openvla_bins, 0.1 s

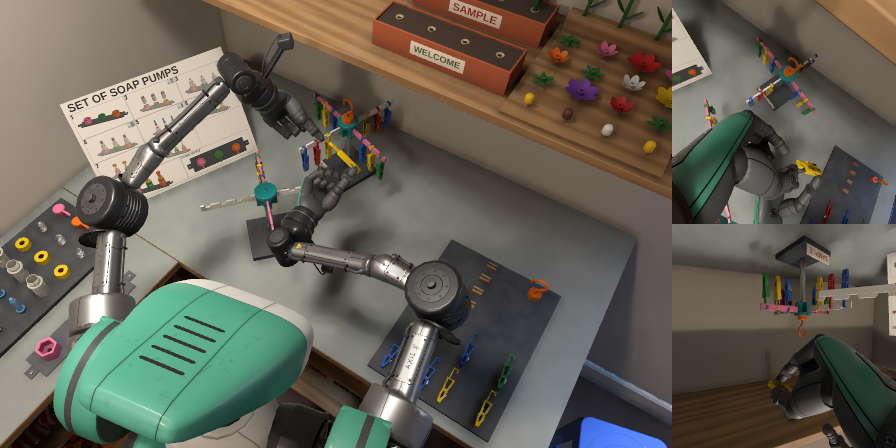R 32 -112 1162, 70 -71 -13, -12 -29 95, 1, tips 16 35 124, 17 57 126, 7 45 62, -10 43 56, -22 42 51. L -37 -183 1132, 72 64 29, 11 30 -95, 10, tips 15 -29 124, 15 -64 126, 7 -44 74, -10 -40 66, -21 -39 60. Base. Camera 1181, 0 -58 -82

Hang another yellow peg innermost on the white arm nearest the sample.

128 128 128 128 128 128 0 128 128 128 128 128 128 128 128 128 128 128 128 128 128 128 130 129 129 128 128 128 27 128 128 128 128 128 128 128 128 128 128 128 128 128 128 128 128 128 128
